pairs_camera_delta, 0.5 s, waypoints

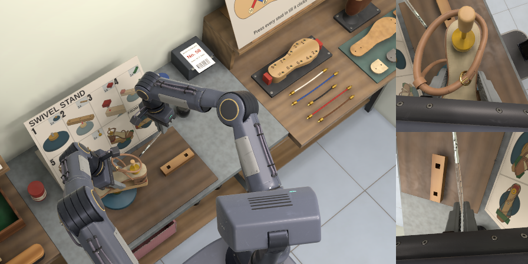R -119 -10 1899, 13 57 81, -81 -41 41, 4. L -248 144 1805, 45 32 83, 23 86 -45, 51. Base. Camera 2590, 4 -48 -88

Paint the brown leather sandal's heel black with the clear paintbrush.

R: position x=-36 y=-3 z=-5 rotation rx=-8.0 ry=+13.5 rz=+5.5 grip=-4 | L: position x=+0 y=+1 z=+1 rotation rx=-0.2 ry=+0.2 rz=-0.1 grip=-18 | base forward=+0 left=+0 turn_left=+0.0
